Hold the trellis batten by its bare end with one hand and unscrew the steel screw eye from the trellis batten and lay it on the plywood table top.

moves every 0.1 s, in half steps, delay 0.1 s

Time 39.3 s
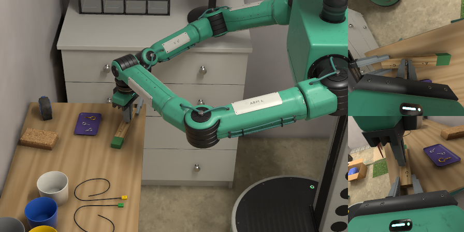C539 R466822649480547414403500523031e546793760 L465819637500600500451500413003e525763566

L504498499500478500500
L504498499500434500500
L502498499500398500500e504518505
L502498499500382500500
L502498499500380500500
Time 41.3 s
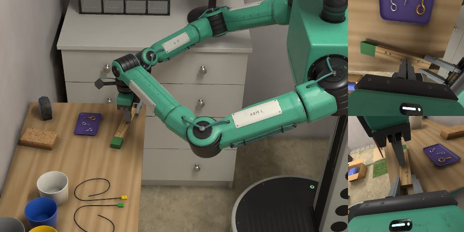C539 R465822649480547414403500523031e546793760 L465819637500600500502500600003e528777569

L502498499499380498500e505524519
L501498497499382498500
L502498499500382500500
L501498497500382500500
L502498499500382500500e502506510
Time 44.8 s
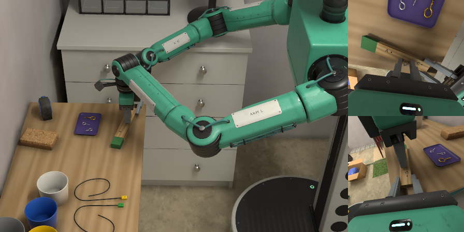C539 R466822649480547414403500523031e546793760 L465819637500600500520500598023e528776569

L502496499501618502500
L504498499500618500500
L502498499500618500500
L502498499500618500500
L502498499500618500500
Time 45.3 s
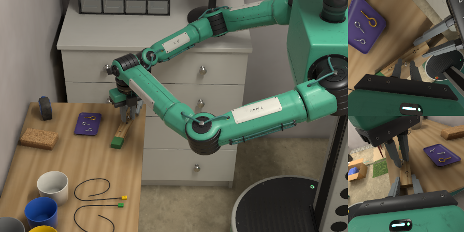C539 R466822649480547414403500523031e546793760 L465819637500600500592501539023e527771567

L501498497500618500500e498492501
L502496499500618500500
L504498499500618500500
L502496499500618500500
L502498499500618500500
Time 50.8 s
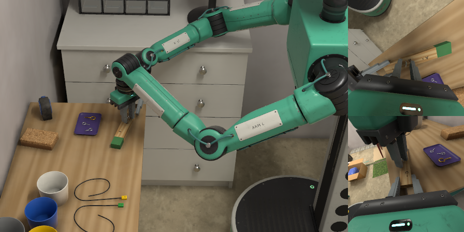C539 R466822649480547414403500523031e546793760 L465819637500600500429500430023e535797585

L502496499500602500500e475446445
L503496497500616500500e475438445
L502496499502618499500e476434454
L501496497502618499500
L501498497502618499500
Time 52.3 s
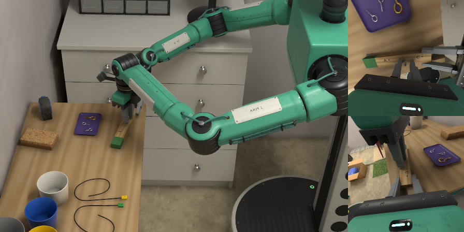C539 R466822649480547414403500523031e546793760 L465819637500600499567501574023e527771567

L502498499500618500500
L502498499500618500500e499494503
L502498499500618500500
L503498501500618500500
L502498499500618500500
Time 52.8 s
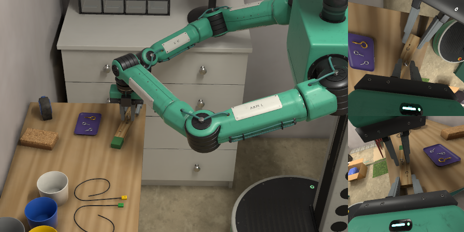C539 R466822649480547414403500523031e546793760 L465819637500600500597500476023e526767566

L502496499500618500500
L502496499500618500500
L504498499500618500500
L503498497500618500500
L502498499500618500500
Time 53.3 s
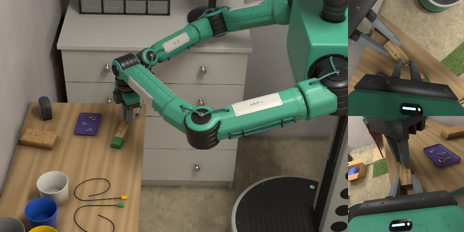C539 R466822649480547414403500523031e546793760 L465818637500600500525500403023e526764565

L502498499500618500500
L502498499500596500478
L502498499500550500500
L502496499500514500500
L502496499500502500500
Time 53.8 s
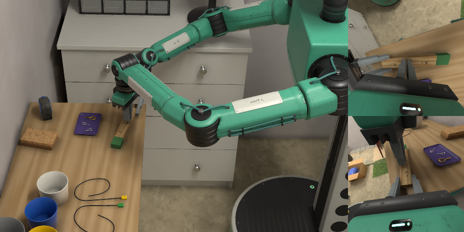C539 R466822649480547414403500523031e546793760 L465819637500600500452500412003e525762565

L504498499500478500500
L504498499500434500500e500514506
L502498499500398500500
L502498499500384500500
L502498499500382500500
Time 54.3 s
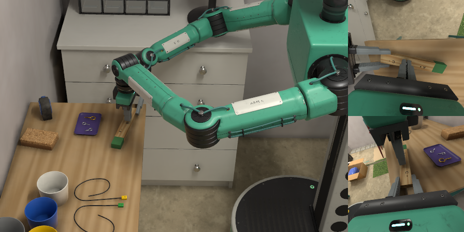C539 R466822649480547414403500522031e546793760 L465818637500600500501500400003e526764566

L504498499500382500500
L502498499500382500500
L502496499500382500500
L502498499500382500500e503518507
L503498501501380502500
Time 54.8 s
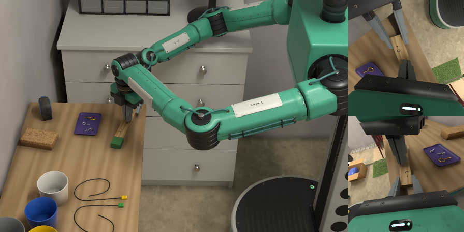C539 R465822649480547414403500523031e546793760 L465818636500600500588500453003e526767566

L503498501501380502500
L502496499500382500500
L502498499500382500500
L502498499500382500500
L502498499500382500500e503524514
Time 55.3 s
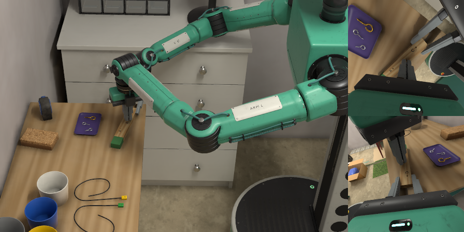C539 R465822649480547414403500523031e546793760 L465818637500600500589500546003e526769567

L502498499500382500500
L502498499500380500500
L502498499500380500500
L502498499500382500500
L502498499500382500500
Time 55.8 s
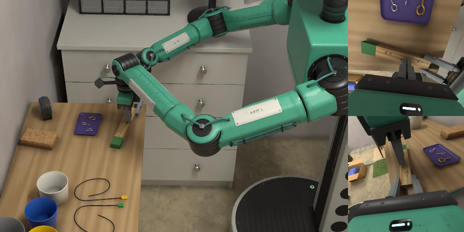C539 R465822649480547414403500523031e546793760 L465818637500600500501500600003e528775568

L502498499500382500500
L502498499500382500500
L502498499499382498500e505524519
L502498499499382498500
L502498499500382500500
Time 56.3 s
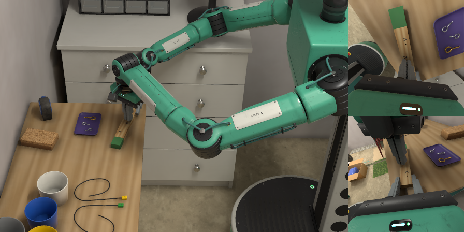C539 R466822649480547414403500523031e546793760 L465818637500600500413500550003e529780571

L502498499500380500500
L504498499500394500500
L504498499500422500500
L502498499500446500500
L502498499500456500500e506518521
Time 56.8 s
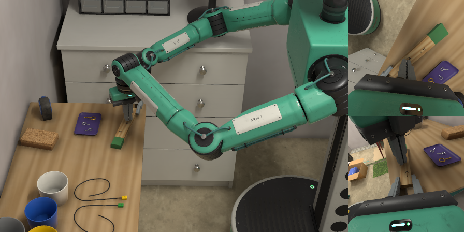C539 R466822649480547414403500522031e546793760 L465818637500600500411500454003e530785574

L503498501500456500500e521554554
L502498499500460500500e531576582
L504500499500476500500e524554564
L504500499500490500500
hold
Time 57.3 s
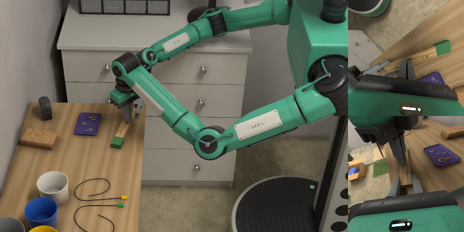C539 R466822650480547414402500522031e546793759 L465818637500600500429500430003e535797586

hold
L502498499500502500520
hold
hold
hold
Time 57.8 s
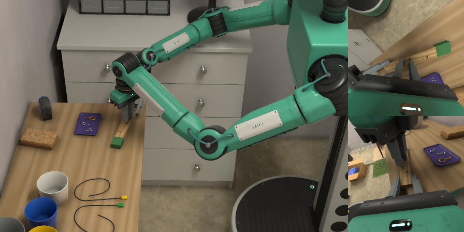C539 R465822649480547414403500523031e546793760 L465818637500600500429500430023e535797586

L504498499500510500500
L502498499500552500500e486470469
L502496499500594500500e475446445
L500496496500612500500e473434440
L503498497502618499500e476434447
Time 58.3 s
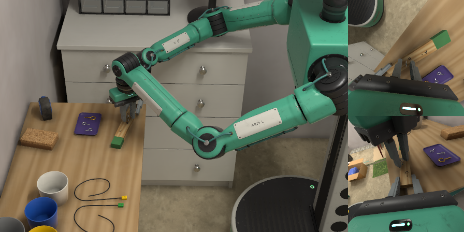C539 R466822650480547414403500523031e546793760 L465818637500600499409500458023e533792580

L501496497502618499500
L501496497502618499500
L502498499502618499500
L502498499500618500500
L502498499500618500500
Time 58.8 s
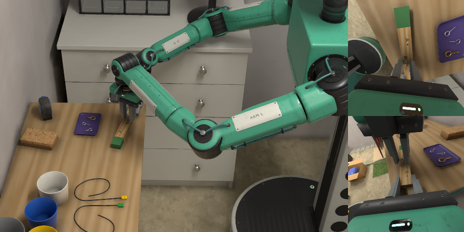C539 R466822649480547414403500523031e546793760 L465818637501600500426501568023e528779571

L502496499501618502500
L502496499501618502500
L504498499500618500500
L502498499500618500500
L501498497500618500500
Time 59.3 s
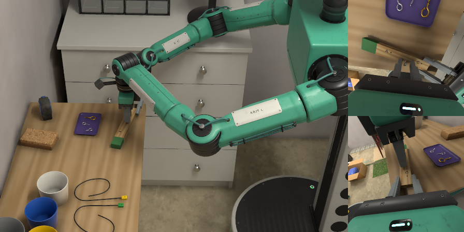C539 R466822649480547414403500523031e546793760 L465818637500600499524501597023e527773568

L502496499502618499500
L504498499500618500500
L502498499500618500500
L502496499500618500500
L502498499500618500500e499494503
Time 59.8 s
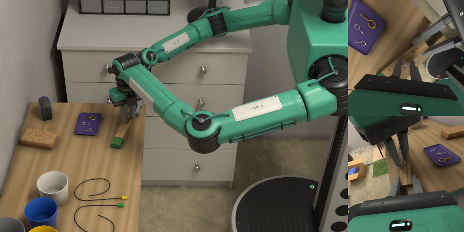C539 R466822649480547414403500523031e546793760 L465818637500600500597500525023e526768566

L502498499500618500500
L502498499502618499500
L502496499500618500500
L504498499500618500500
L503498501500618500500
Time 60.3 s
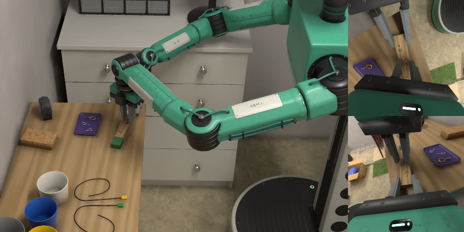C539 R466822649480547414403500523031e546793760 L465818637500600500576500435023e526766566

L502498499500616500500
L502496499500618500500
L503498497500618500500
L502498499500606500478
L502498499500566500500
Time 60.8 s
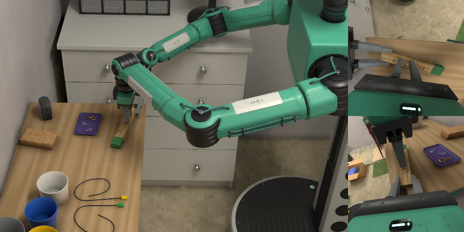C539 R466822649480547414403500523031e546793760 L465818637500600500479500402023e525762565

hold
hold
hold
hold
hold
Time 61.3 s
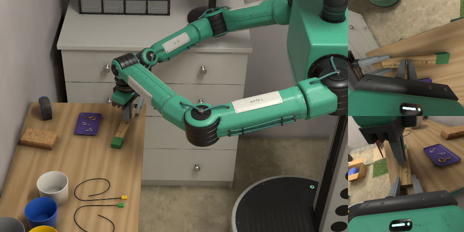C539 R466822649480547414403500523031e546793760 L465818637500600500452500412003e525762565

hold
L502498499500490500500
L502498499500450500500
L502498499500406500500e502516506
L504498499500384500500
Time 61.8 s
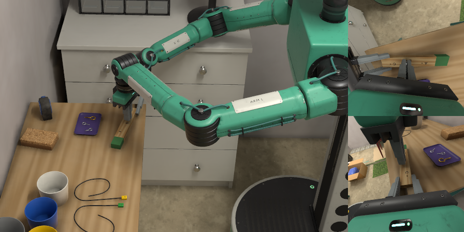C539 R465822649480547414403500523031e546793759 L465818637500600500474500403003e525763566

L504498499500382500500
L502498499500382500500
L502498499500382500500
L502498499501382502500
L503498501501382502500
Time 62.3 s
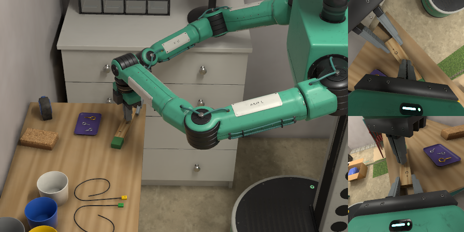C539 R465822649480547414403500523031e546793760 L465818637500600500572500431003e526766566

L502498499500382500500e502520510
L502498499500382500500
L502498499500382500500
L502498499500382500500
L502498499500382500500
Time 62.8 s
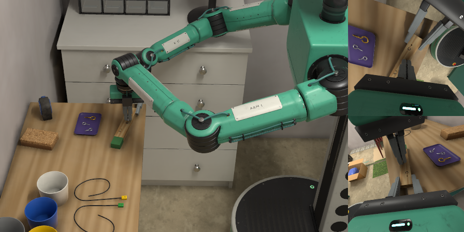C539 R465822649480547414403500523031e546793760 L465818637500600500595500530003e526770566

L502498499500380500500
L502498499500380500500e502518512
L502498499500382500500
L502498499499382498500
L502498499499382498500
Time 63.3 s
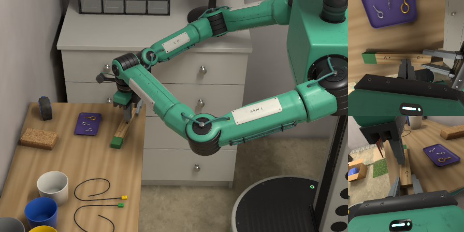C539 R465822649480547414403500523031e546793760 L465818637500600500529500596003e527773567

L502498499500382500500e503524518
L502498499500382500500
L502498499500382500500
L502498499499382498500
L502498499500382500500
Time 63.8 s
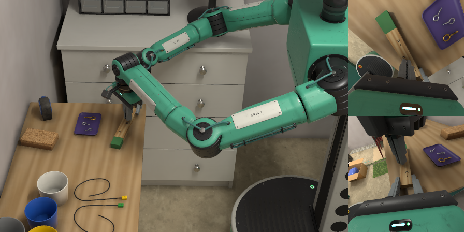C539 R465822649480547414403500523031e546793760 L465818637500600500423500564003e529779571

L502498499500380500500
L503498497500380500500
L502498499500388500500
L502498499500414500500e505520519
L502500499500440500500
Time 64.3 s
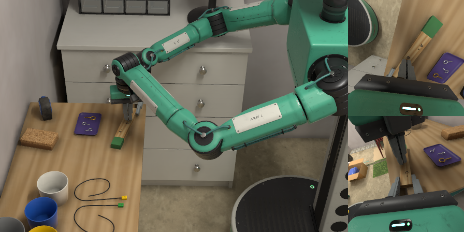C539 R466822649480547414403500522031e546793760 L465818637500600500406500466003e530785574

L504498499500454500500
L502498499500458500500e512538538
L503498501500458500500e529574581
L504500500502470499500e526562574
L504500499500486500500
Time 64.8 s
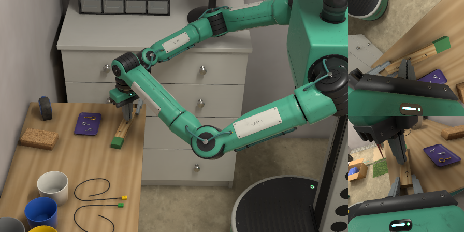C539 R466822650480547414403500522031e546793760 L465818637500600500427500431003e535796585

hold
hold
L504500499500500500520
hold
hold
hold
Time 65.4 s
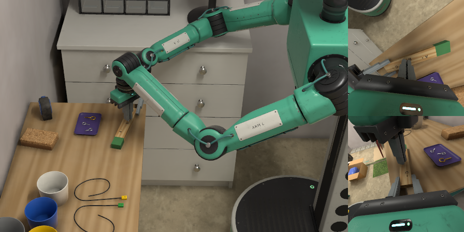C539 R466822649480547414402500522031e546793759 L465818637500600500429500429003e535797586

hold
hold
L502496499500504500500
L500496500500540500500e488476479
L501496497500586500500e477452451
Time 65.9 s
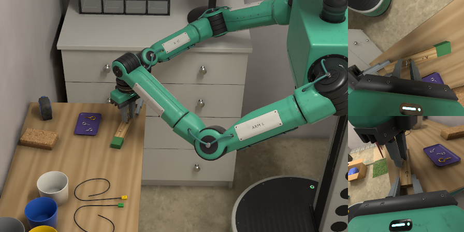C539 R465822649480547414403500523031e546793760 L465818637500600500429500430023e535797586

L500496496500612500500e472436442
L501496497502620499500e473430446
L502496499502622499500
L503496497502622499500
L504498499500620500500
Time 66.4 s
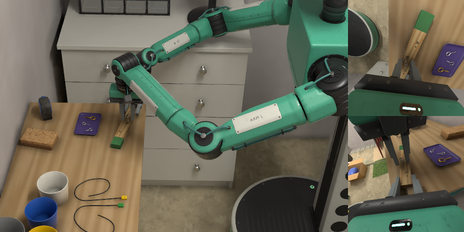C539 R466822649480547414403500523031e546793760 L465818637500600500404500528023e529782572

L502498499500620500500
L502496499500620500500
L501496497500620500500
L502498499503620501500
L502498499502620499500
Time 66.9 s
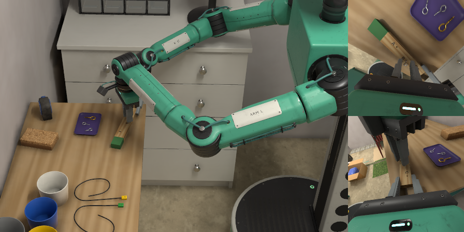C539 R466822649480547414403500523031e546793760 L465818637500600499470501595023e528776570

L502496499500622500500
L502498499500618500478
L502498499501580502500
L502498499500534500500
hold
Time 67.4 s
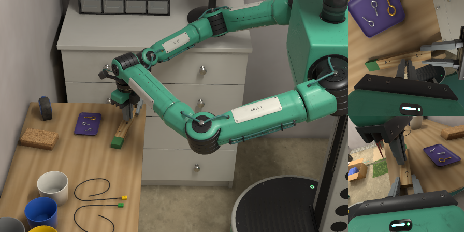C539 R466822649480547414403500523031e546793760 L465818637499600499565501576003e527771567

L502498499502498499500
L504498499502462499500
L503498497500416500500
L504498499500390500500
L502498499500384500500e504524516
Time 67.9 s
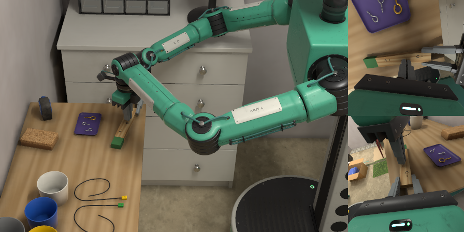C539 R466822649480547414403500522031e545793760 L465818637500600500542500591003e527772568

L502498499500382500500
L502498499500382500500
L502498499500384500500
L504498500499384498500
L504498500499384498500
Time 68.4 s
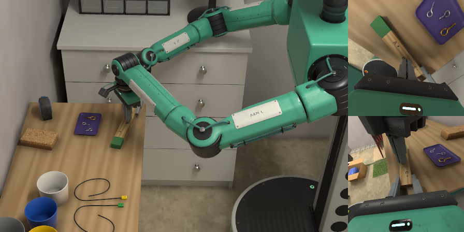C539 R465822649480547414403500522031e546793760 L465818637500600500441500581003e528778570

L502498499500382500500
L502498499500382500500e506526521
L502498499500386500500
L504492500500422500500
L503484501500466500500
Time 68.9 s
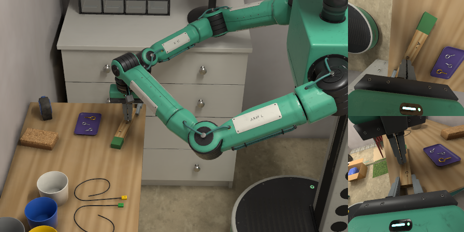C539 R466822649480547414403500523031e546793760 L465818637500600500401500489003e530784573

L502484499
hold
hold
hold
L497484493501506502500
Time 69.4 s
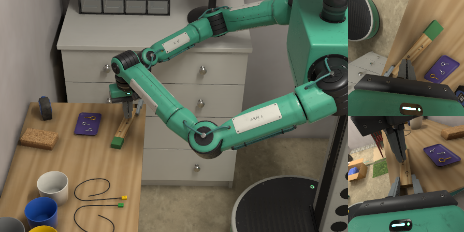C539 R466822649480547414403500523031e546793760 L465816637500600500403500474003e530783574

R502496499500500500525 L492470486500516506500
L488468479501532515500
L484476474504546522500
L478484465503554525500
L474488461499556526500
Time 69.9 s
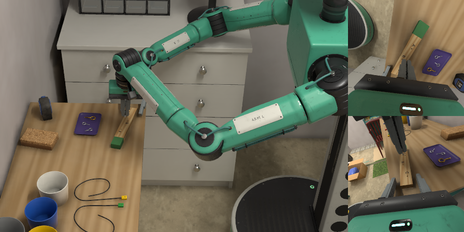C539 R466822649480547414403500523056e546793760 L461810632489599503401489500003e530781565

R503492501 L471494458495556527500
R501484504 L470496456494554528500
R502474506 L471500451491552527500
R502470506500500500540 L471506451489552528500
R502464506500500500540 L471510451487552528500
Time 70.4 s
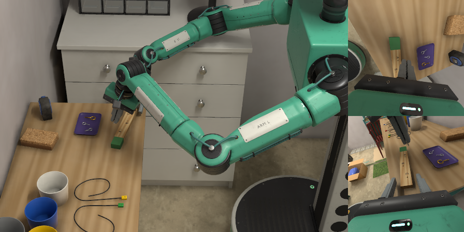C539 R465819650480547414403500523056e545792761 L454809622470595508415470544003e534780553

R502460506500500500540 L469512452485552529500
R502452506500500500524 L470514454483550530500
R502450506 L473518457482548531500
R502448506 L477522462478548532500
R502450506 L479524467478546532500
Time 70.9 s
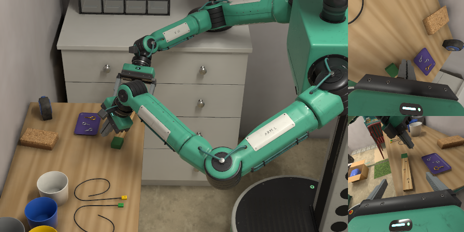C539 R465807652480547414403500523109e544785764 L445814608449585514459462583003e542781538

R503468503 L483526472480538527500
L488528479484528521500
L493526488490514512500
L498520494496504506500
L502512499
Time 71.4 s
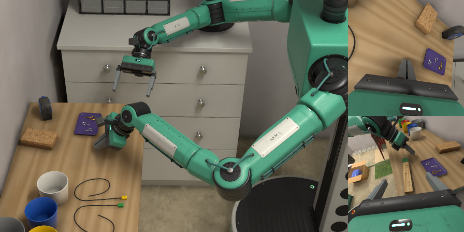C539 R465802652480547414403500523109e544783764 L441821603438577517488470595003e546783533

L502502499500500500500
L502498499
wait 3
L501498502
R501498502
hold
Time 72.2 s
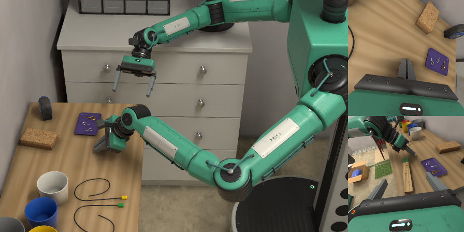C539 R466802652480547414403500523109e544783764 L441822603438577517488470595003e546783533

R503498501
hold
hold
L503498501500500500513
hold
hold
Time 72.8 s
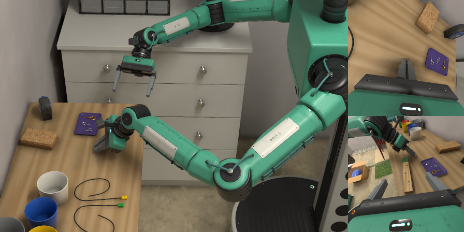C539 R465802653480547414403500523109e544783764 L441822603438577517488470595014e546783533

hold
L504486499500500500505
L508466499
L514440497500500500516
L520420497
